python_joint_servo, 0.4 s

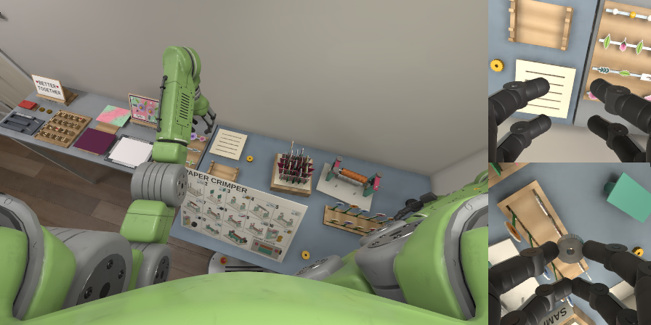R joints 65 -22 90 31 112 158 -89, 227 -505 198, -11 27 -96, -70 66 27, 18, tips 18 -16 147, 18 18 146, -18 7 146, -18 -4 146. L joints -5 4 72 37 121 147 27, 559 157 265, 0 0 -100, 15 99 0, 34, tips 19 25 147, 18 -25 147, -18 -24 146, -18 25 147. Torso joints 805. Base. Head 0 62. Camera 97 -2 852, 47 0 -88, 0 -100 0
right.servo_j([1.139, -0.384, 1.574, 0.542, 1.963, 2.752, -1.553])
right.gripper.move(0.018)
right.move_thumb(0.018, -0.016, 0.147)
right.move_index(0.018, 0.018, 0.146)
right.move_middle(-0.018, 0.007, 0.146)
right.move_ring(-0.018, -0.004, 0.146)
left.servo_j([-0.082, 0.064, 1.252, 0.643, 2.107, 2.562, 0.464])
left.gripper.move(0.034)
left.move_thumb(0.019, 0.025, 0.147)
left.move_index(0.018, -0.025, 0.147)
left.move_middle(-0.018, -0.024, 0.146)
left.move_ring(-0.018, 0.025, 0.147)
torso.move(0.805)
base.move(0.000, 0.000, 0.000)
head.move(0.000, 1.081)

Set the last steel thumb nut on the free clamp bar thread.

right.servo_j([0.915, -0.246, 1.449, 0.571, 2.194, 2.524, -1.869])
right.gripper.move(0.003)
right.move_thumb(0.018, -0.005, 0.143)
right.move_index(0.018, 0.003, 0.141)
right.move_middle(-0.018, -0.007, 0.140)
right.move_ring(-0.018, 0.011, 0.139)
left.servo_j([-0.082, 0.061, 1.255, 0.644, 2.106, 2.564, 0.463])
left.gripper.move(0.033)
left.move_thumb(0.019, 0.025, 0.146)
left.move_ring(-0.018, 0.024, 0.147)
